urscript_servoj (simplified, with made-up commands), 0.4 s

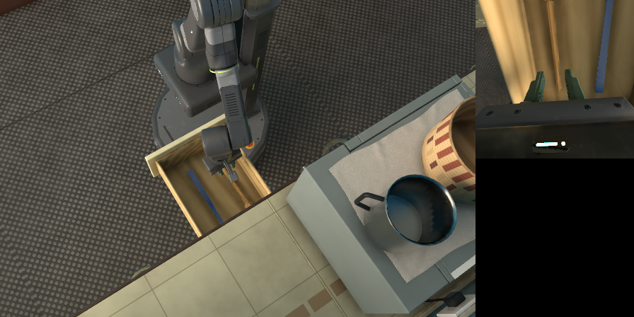R joints -77 34 104 14 39 -22, 176 388 99, -14 9 -99, 99 0 -14, 33. Torso joints 343. Camera 442 741 1385, -23 -26 -94, -84 54 5
servoj([-1.3525, 0.5925, 1.8171, 0.2404, 0.6881, -0.3923])
rq_move(179)
set_torso([0.343])

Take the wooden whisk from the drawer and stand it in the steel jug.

servoj([-1.3650, 0.6429, 1.8276, 0.2341, 0.6243, -0.3925])
